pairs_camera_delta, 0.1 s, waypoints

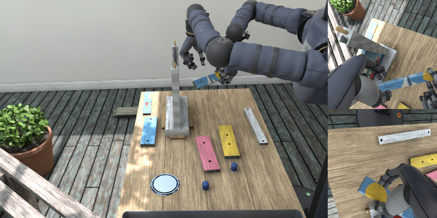R 258 -154 1382, -48 39 78, 47 87 -15, 32, tips 15 22 124, 23 69 126, 6 69 125, -10 42 57, -22 41 52. L 147 -192 1296, 47 85 23, 72 -21 -66, 30, tips 15 -24 124, 24 -69 126, 7 -69 125, -10 -40 66, -22 -39 60. Base. Camera 779, -5 -85 -53

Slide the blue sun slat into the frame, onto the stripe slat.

R: position x=-44 y=-24 z=-31 rotation rx=+14.1 ry=-17.1 rz=-0.7 grip=-14 thumb thumb_x=+3 thumb_y=+27 thumb_z=-8 index index_x=-2 index_y=-13 index_z=-3 middle middle_x=-1 middle_y=-13 middle_z=-4 ring ring_x=-1 ring_y=+1 ring_z=-1 little little_x=+0 little_y=+0 little_z=+0 | L: position x=+1 y=+2 z=+3 rotation rx=+0.1 ry=+0.7 rz=+0.0 grip=+1 thumb thumb_x=+0 thumb_y=+0 thumb_z=+0 index index_x=+0 index_y=+0 index_z=+0 little little_x=+0 little_y=+0 little_z=+0 | base forward=+0 left=+0 turn_left=+0.0
